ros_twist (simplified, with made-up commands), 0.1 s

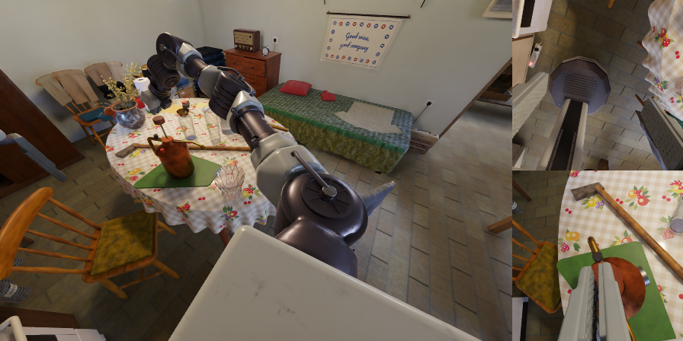R 758 -462 345, 66 0 -76, 0 -100 0, 5. L 504 -37 460, 0 0 -100, 0 -100 0, 104. Camera 93 -74 686, 32 -62 -72, -89 -46 0

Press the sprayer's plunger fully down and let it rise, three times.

right_twist: {linear: {x: -0.006, y: -0.003, z: -0.141}, angular: {x: 0.00, y: 0.00, z: 0.00}}
right_gripper: {position: 0.008}
left_twist: {linear: {x: 0.000, y: 0.000, z: 0.000}, angular: {x: 0.00, y: 0.00, z: 0.00}}
left_gripper: {position: 0.104}
